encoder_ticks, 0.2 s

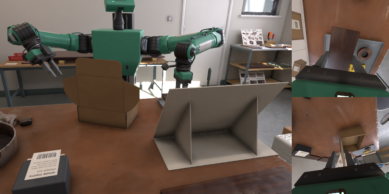R joints 104 41 -94 84 -56 67 -42, 683 -134 998, 10 60 -79, -99 16 0, 29. L joints 119 63 -120 101 101 -84 -40, 570 412 892, 1 0 -100, -96 -29 -1, 74. Torso joints 486. Base. Camera 1515 339 1246, -93 -9 -37, -11 99 2
3235,2512,975,3000,1410,2807,1575,29,3404,2767,688,3194,3203,1090,1598,74,486,0,0,2048

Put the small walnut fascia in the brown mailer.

3234,2512,975,3000,1410,2806,1574,29,3392,2698,709,3201,3225,1101,1602,57,486,0,0,2048
